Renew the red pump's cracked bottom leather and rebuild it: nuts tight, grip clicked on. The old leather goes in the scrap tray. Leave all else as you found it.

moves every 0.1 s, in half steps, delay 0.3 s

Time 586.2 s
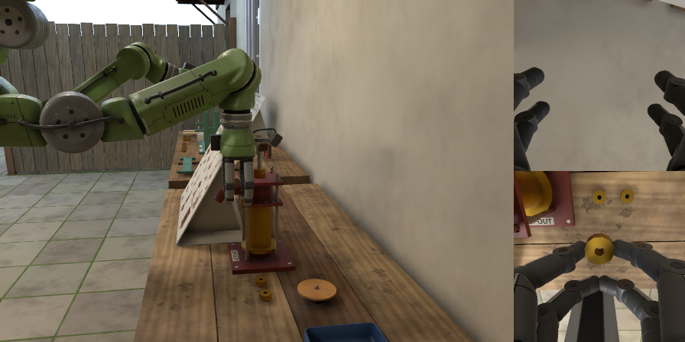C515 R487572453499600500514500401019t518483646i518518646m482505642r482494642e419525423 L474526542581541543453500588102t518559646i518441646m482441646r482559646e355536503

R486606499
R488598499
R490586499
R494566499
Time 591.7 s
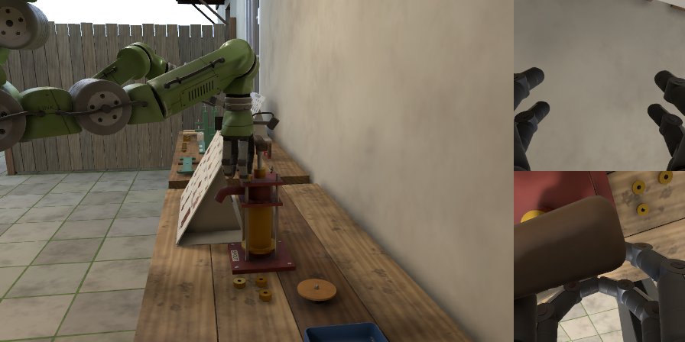C515 R487564478500600500483500402018t518484645i518517645m482504640r482495641e425520436 L474526543581541543453500588102t518559646i518441646m482441646r482559646e355536503

R499496492500464498500
R499496492500464498500
R501496492500466500500
R501496492500466500500
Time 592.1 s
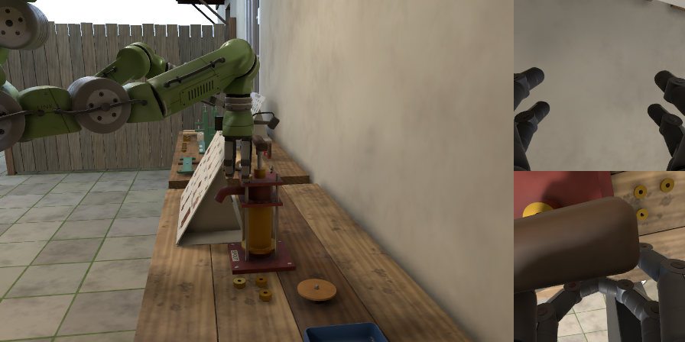C515 R487564478500600500497500400018t519484645i518518645m482504641r482495641e425519436 L474526543581541543453500588102t518559646i518441646m482441646r482559646e355536503

R501496492500464500500
R501496492500464500500
R501496492502466498500
R501496492502466498500
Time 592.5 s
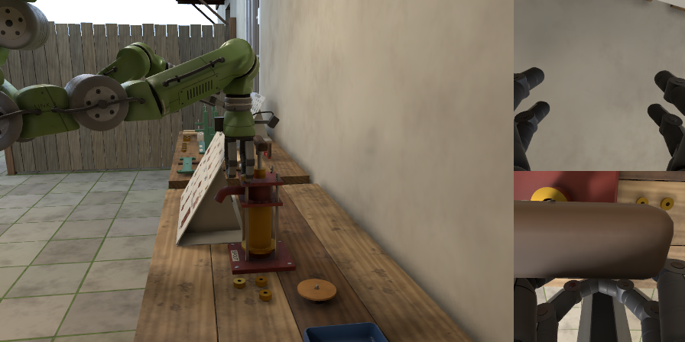C515 R487564476500600500522500402018t518484645i518518645m482504641r482495641e425518435 L474526543581541543453500588102t518559646i518441646m482441646r482559646e355536503

R501496494500468500500
R500496496500480500500
hold
hold
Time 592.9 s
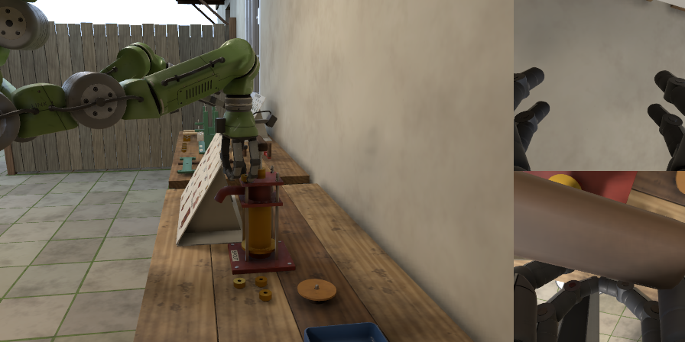C515 R488564475500600500545500411018t518484645i518517645m482504641r482495641e424517434 L474526543581541543453500588102t518559646i518441646m482441646r482559646e355536503

R500496496500492498500t501528485i500460477m500473482r500528482
R500496496500488500500t500510496i500485495m500490495r500511495
R500496496500496500500t500499500i500500501m500500501r500501500
R498496498500508500500i500501500m500501500r500499500
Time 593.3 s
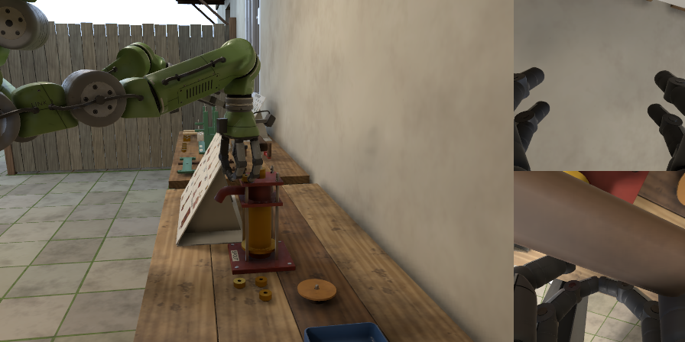C515 R488564475500600500553500415018t518484645i518517645m482504641r482495641e424516434 L474526542581541543453500588102t518559646i518441646m482441646r482559646e355536503

R496498502500522500500t500499499i500502499m500501499r500499499
R496500504500534500500t500500499i500501499
R496498504500540500500
R491498505500540500500t500501500
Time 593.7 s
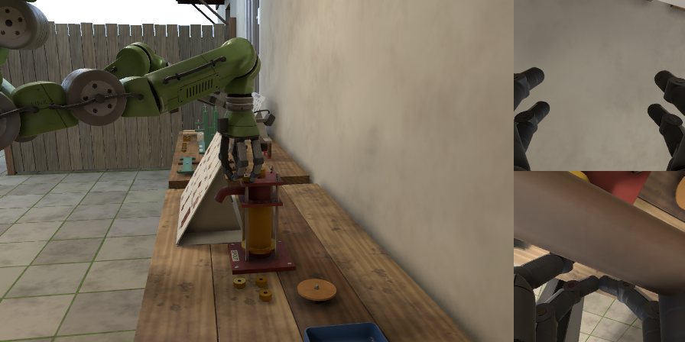C515 R488563475500600500554500416023t518480646i518519646m482506642r482492642e424516434 L474526542581541543453500588102t518559646i518441646m482441646r482559646e356536503

R476500516500540498500i500499500
R468500525500538500500
R497498532502524500500t500501500
R536498523t500502500i500493499
